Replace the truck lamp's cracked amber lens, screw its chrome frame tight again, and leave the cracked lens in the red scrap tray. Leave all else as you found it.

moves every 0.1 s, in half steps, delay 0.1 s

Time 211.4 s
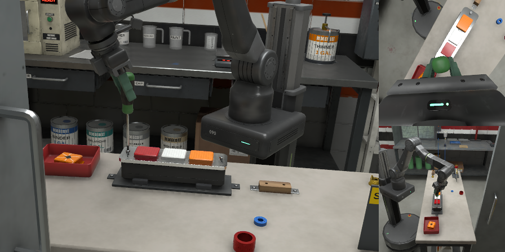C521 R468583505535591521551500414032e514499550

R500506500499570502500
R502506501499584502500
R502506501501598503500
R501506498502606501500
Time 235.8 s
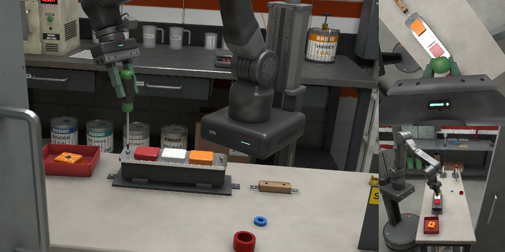C521 R468582505534592479446500416032e518489565

R503498505500392500500
R503498505498406499500
R503498503498422499500
R503500503500444500500
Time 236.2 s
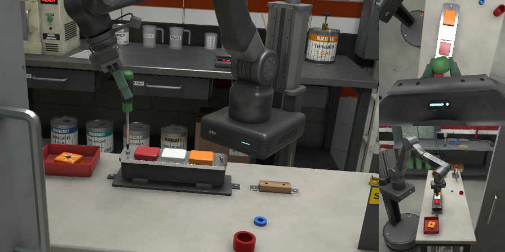C521 R468582505539592509522500403032e514496554

R501502503500464500500
R501504503500482500500
R501506503
R501508503
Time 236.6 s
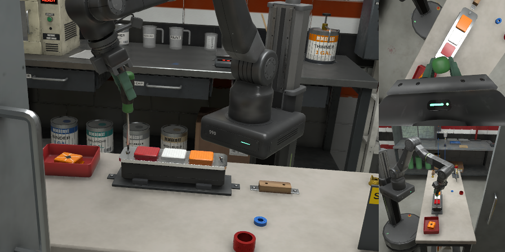C521 R468583506535591521551500414032e515498550

R499508502
R501506503500500500500
hold
hold
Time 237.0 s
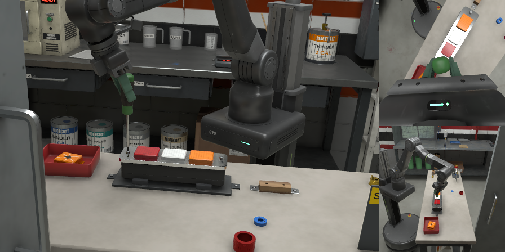C521 R468584506535592520551499414032e514498550

R500506500502522501500
R501506498500550500500
R500506500500574500500
R502506501499590502500
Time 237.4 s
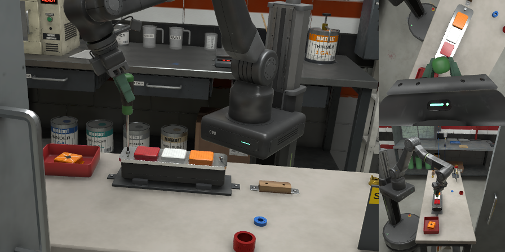C521 R468584505538591514535500406032e514498552

R503506499501604503500
R501506498501612503500
R501506498502616501500
R499506497502618501500
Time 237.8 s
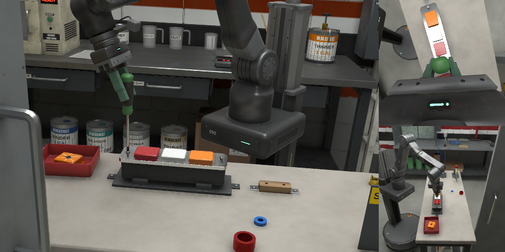C521 R468584505537591484463499407032e516491562

R499506497502616501500
R498506499503616499500
R498506499503610499500
R499506502503604499500
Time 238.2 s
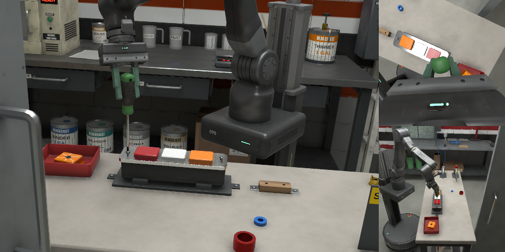C521 R468584504512591461405499469032e527483573

R499506502503596499500
R499506502503586499500
R499506502501582498500
R499506502501580498500
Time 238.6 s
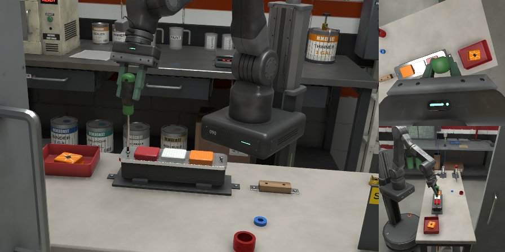C521 R467584504483591463408499540032e537480576

R499506502501580498500
R499506502501582498500
R501506504499588497500
R501506504499592497500
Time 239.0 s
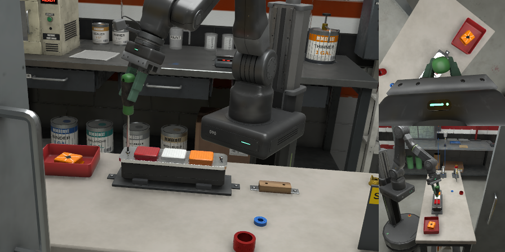C521 R467584504465591479447499585032e540480573

R501506504499596497500
R501506503499598497500
R501506503500588500500
R503506503499572502500
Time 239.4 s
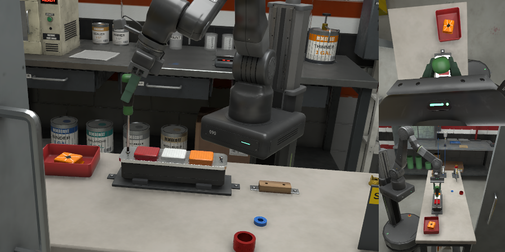C521 R467584505461592507515499599032e538483564

R503506505497548501500
R501506504498522499500
R501506503
R501506503498502499500
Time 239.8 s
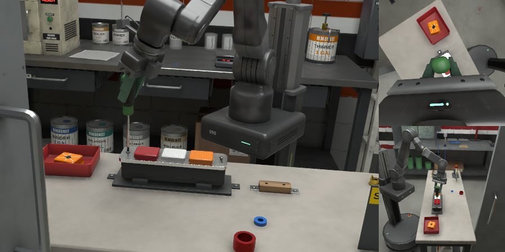C521 R467584505465591521549499587032e535487558

hold
R501506503498510499500
R501506503498526499500
R502506501498544499500
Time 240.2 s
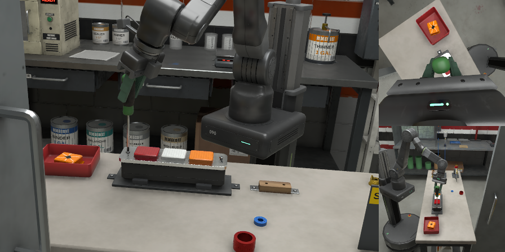C521 R467584505465591521552500585032e535487557

R502506501498562499500
R501506503498574499500
R501506503498582499500
R503506503497582501500
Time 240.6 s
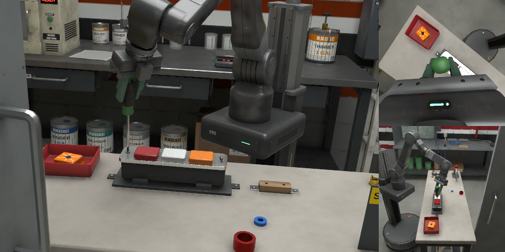C521 R467584505478591534583499556032e531491551

R503506503499578502500
R503506503497570501500
R504506501499556502500
R504506501499538502500
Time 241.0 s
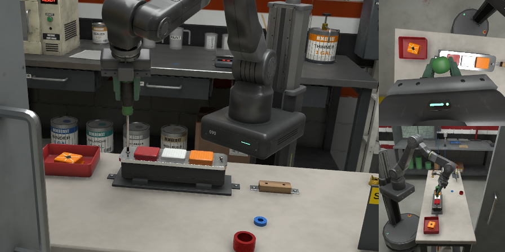C521 R467584506499591541600499504032e524496546

R502506501499522502500
hold
hold
R501496503
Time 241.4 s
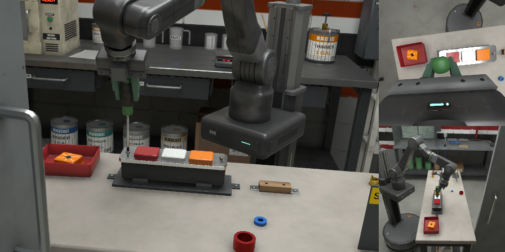C521 R467584505505591541599500489032e523498545

R503486503497504501500
R503472505497494501500
R501456503498482499500
R497458501497458491500
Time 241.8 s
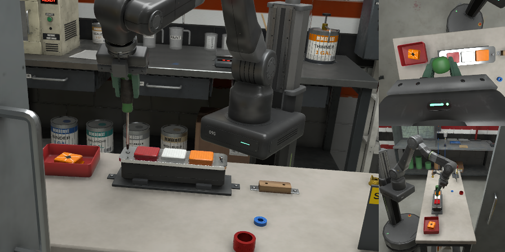C521 R467580506503592540600500493032e524497547

R492472499496436480500
R487486494495422469500
R487500487494412460500
R492512479493408458500
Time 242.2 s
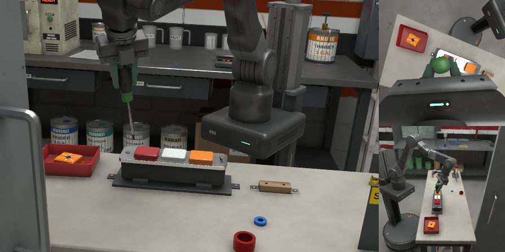C521 R465576505500593537589483542032e525495549

R499514472490406459500
R509516467491404461500
R517516461491404463500
R527516456491404463500
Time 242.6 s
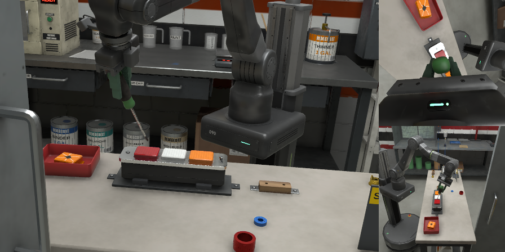C521 R466579498504594533531468589032e523498546

R534514452490402465500
R546514454490402465500
R554512457492402466500
R564510460492402466500
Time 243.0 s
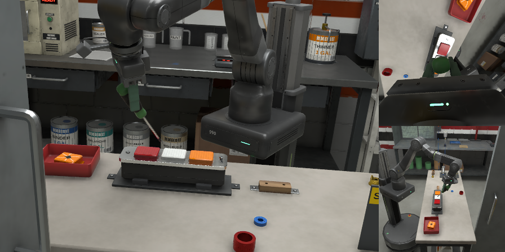C521 R474583487506595530455476586032e525501541

R571506464492402466500
R576504472492404466500
R580502480492404466500
R583498489492402466500
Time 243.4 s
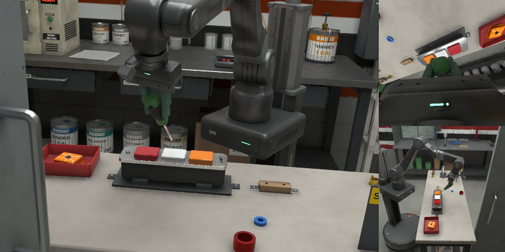C521 R490584480508595530405498532032e531501537

R585496498492402466500
R582492508492404466500
R579488515493404464500
R574484524493404464500
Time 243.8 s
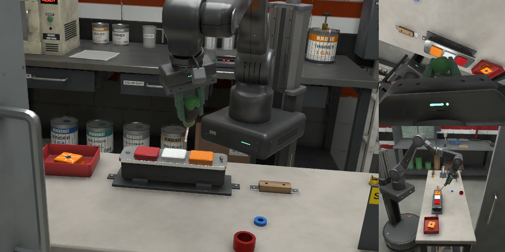C521 R508584479510595531411523459032e539497539

R567482532491404463500
R557480539490404461500
R549478543488406460500
R538478546486406460500
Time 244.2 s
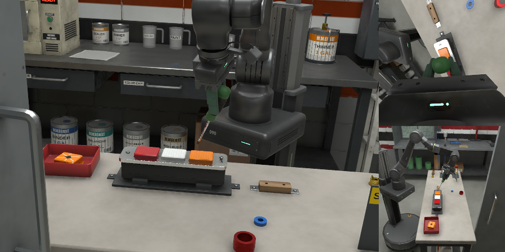C521 R522580486514594533470535411032e546491546

R528478549484406459500
R518480548482408458500
R509484545482410458500
R500492538481416462500
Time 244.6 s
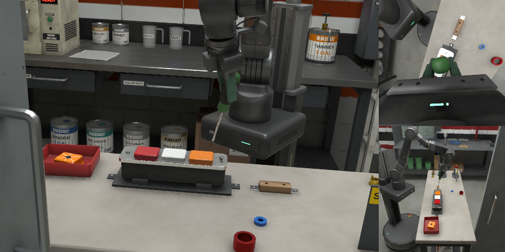C521 R528576496520593532544521413032e548486555

R496500530483426467500
R496510520490446480500
R497518510496466492500
R501512504499484497500
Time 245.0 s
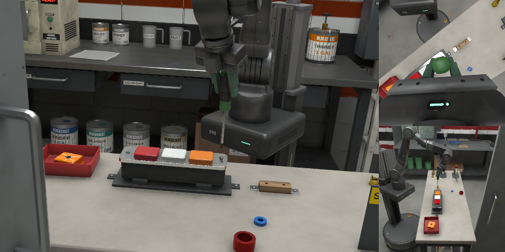C521 R527577501523592533582500443032e548484559

hold
R499498502
hold
hold
hold
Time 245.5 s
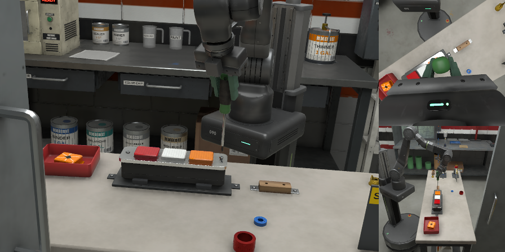C521 R527579501522591534585500447032e548485558

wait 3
R501508503
R501516503
R499514502500498500500
R499510502
R501510503
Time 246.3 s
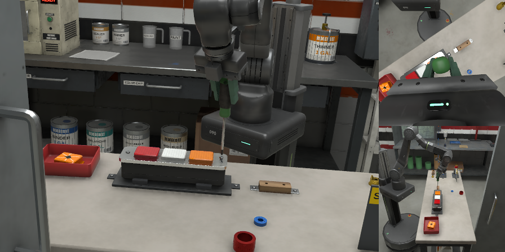C521 R527581501522591534585500447032e548485557

R501510503
R499508502
hold
hold
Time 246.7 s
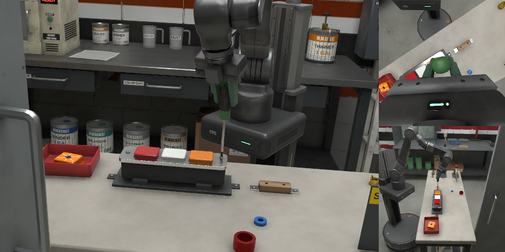C521 R527582501521591534585500447032e547486556

hold
R501506503499522502500
R503506503499548502500
R501506503497570501500
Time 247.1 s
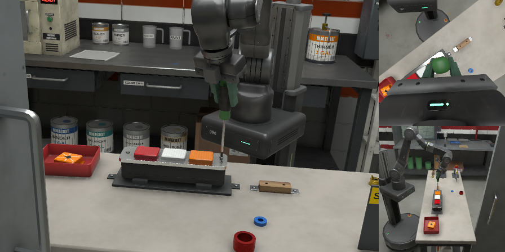C521 R527582501525591532578500438032e547485556

R502506501497584501500
R500506500500596500500
R501506498500606500500
R501506498501610503500
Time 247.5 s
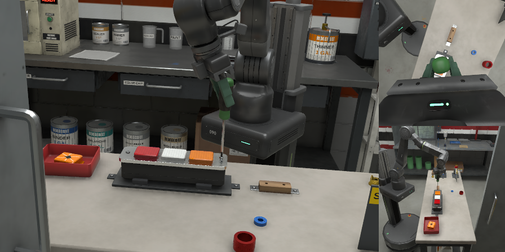C521 R527582501540591509524499403032e545483563

R501506498501610503500
R499506497502610501500
R498506499502610501500
R498506499502608501500
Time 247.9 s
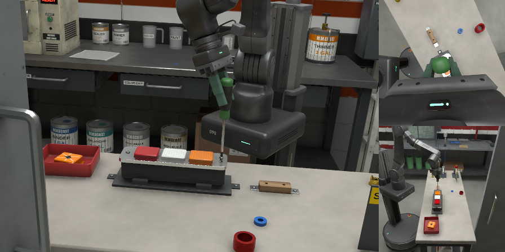C521 R527582500534591477445500416032e548478577

R498506499502604501500
R498506499502594501500
R496506501502584501500
R496508501503578499500
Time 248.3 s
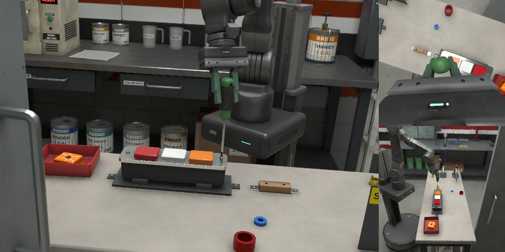C521 R527582500509591460403499475032e554475590

R496508501503576499500
R497508501502574501500
R497508503502572501500
R497506503501574498500
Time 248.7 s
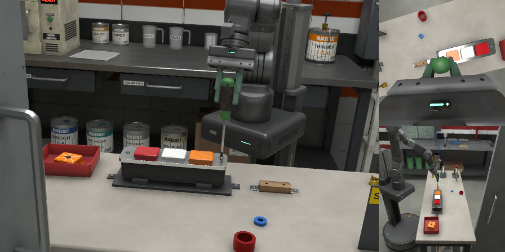C521 R527583500487591461405500531032e557474593

R497506503501578498500
R497506503503584499500
R499506504503596499500
R498506506501606498500
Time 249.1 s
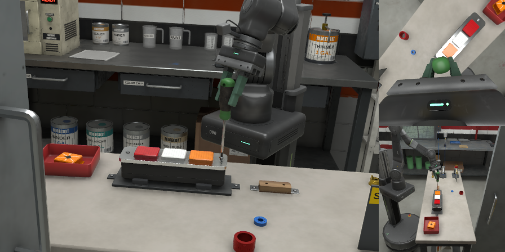C521 R526583500468592476440500580032e558475588

R498506506500608500500
R500506506500606500500
R500504506500600500500
R500504506498588499500
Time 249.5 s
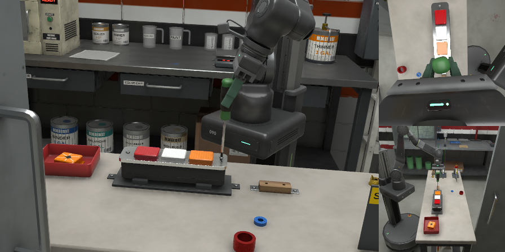C521 R526583500460591506515500599032e560478574

R501506504498572499500
R501506504500550500500
R501506504500526500500
hold
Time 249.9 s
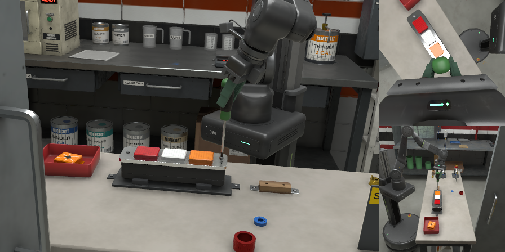C521 R526583501467591524557500582032e559481564

hold
hold
R499496502
R499490502501496498500
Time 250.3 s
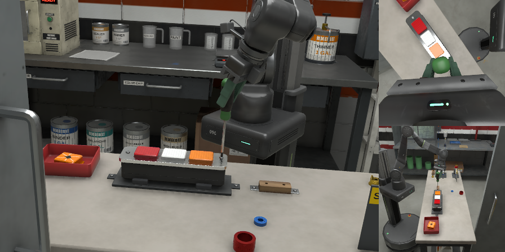C521 R526583501467591524559500581032e559481564

R499486502501478498500
R497490501498454499500
R499494502498430499500
R499498502500414500500
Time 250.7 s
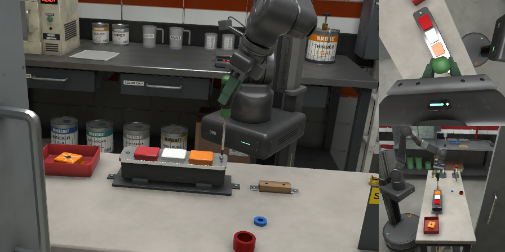C521 R526581501463592515537500593032e559480568

R500498500500400500500
R501498498500392500500
R500498500500392500500
R500498500500394500500
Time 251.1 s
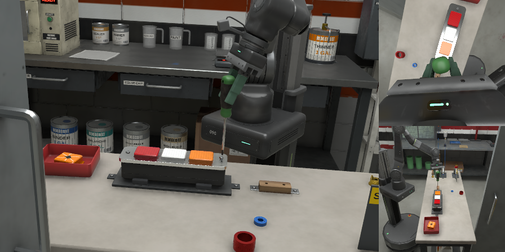C521 R526581500463592485462500593032e559476582

R500498500500404500500
R500498500500416500500
R502500501500422500500
R502500501500424500500
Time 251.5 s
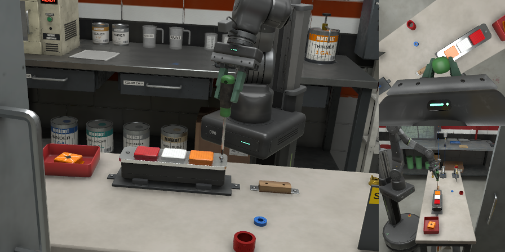C521 R526581500481592465412500547032e557474593

R502498501500424500500
R502498501500424500500
R502500501502422501500
R502500501501418503500
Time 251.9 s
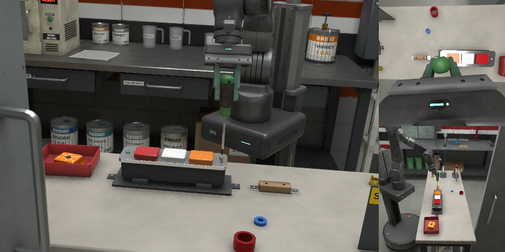C521 R527581500504592460400500492032e556474594

R502500501500412500500
R501500503500400500500
R501498503500390500500
R501498503500388500500
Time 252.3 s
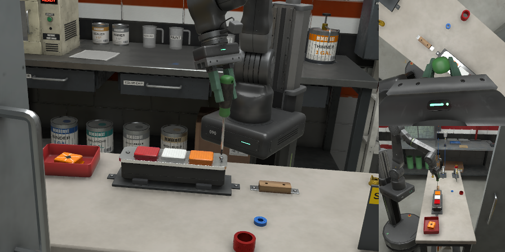C521 R527581500528592472430500429032e552476585

R501500503498388499500
R503500505498388499500
R502500507500388500500
R501498504500388500500
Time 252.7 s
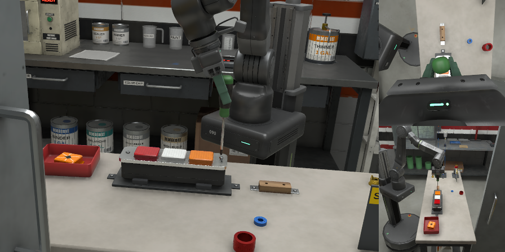C521 R527581501540592503507500400032e546480570

R499498504500394500500
R501500504500410500500
R501500504498430499500
R499500504498450499500
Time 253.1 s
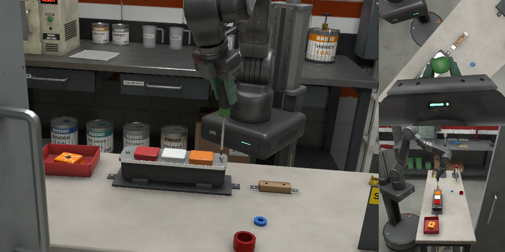C521 R527581501528591529573500431032e546484559

R499502504500468500500
R499504502500486500500
R501506503
R501510504
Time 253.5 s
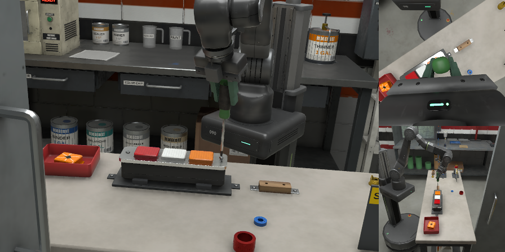C521 R527582501521592534585500447032e548485556

R501508503
R499504502
hold
hold
R499504502499522502500
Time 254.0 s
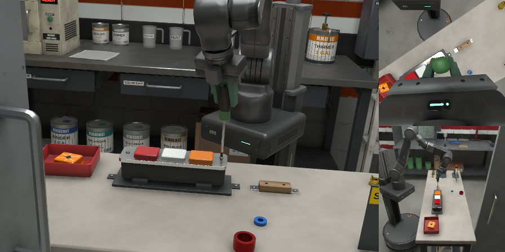C521 R527583501522591534585500447032e547485556

R502504501499546502500
R501504503497568501500
R502504501497586501500
R500506500499600502500
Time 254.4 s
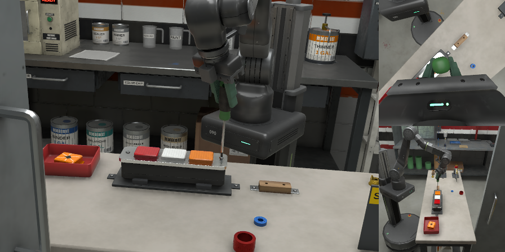C521 R527583501531592526565500424032e546484559

R501506498502606501500
R501506498502608501500
R501506498501610503500
R500506500501610503500
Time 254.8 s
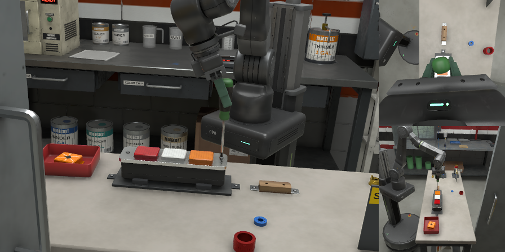C521 R527583500541591497494500400032e545480570

R498506499502610501500
R498506499502608501500
R498506499502604501500
R497506501503596499500
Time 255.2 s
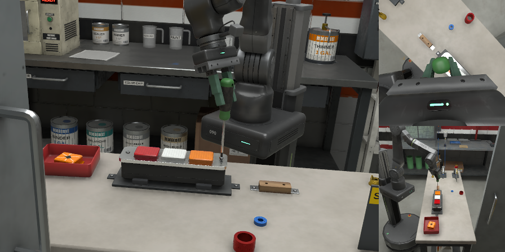C521 R527583500525591468423499436032e551476584

R497506501503586499500
R497506501503578499500
R497506501503576499500
R497506501503574499500
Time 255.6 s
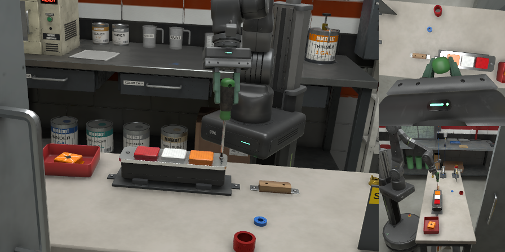C521 R527583500501591459400499497032e556474592

R497506503503574499500
R497506503501576498500
R499506504501578498500
R499506504501584498500
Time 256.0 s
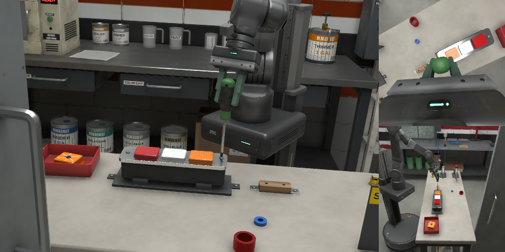C521 R526583500479591465414499550032e557475592

R499506504501596496500
R499506504501604496500
R499506504501608498500
R500506506498608499500
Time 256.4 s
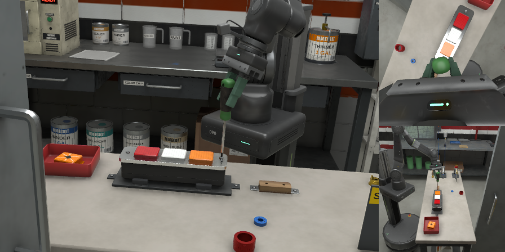C521 R526583500462591487466499594032e559476581

R500506506498602499500
R500506506498588499500
R501506504498572499500
R501502504498550499500
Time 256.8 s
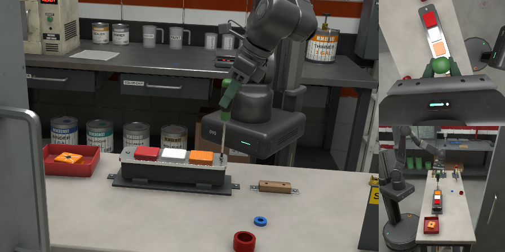C521 R526583501463591516538500592032e560480568

R501494504498526499500
R499488504498500499500
R499488502500472500500
R500492500500448500500
